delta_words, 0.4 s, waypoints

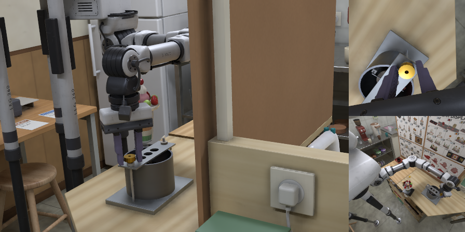R -128 427 1084, 0 100 0, -95 0 -32, 33. Base. Camera 551, -2 29 96, 100 6 0

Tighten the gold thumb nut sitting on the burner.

R right 0 ccw 53 B500500500
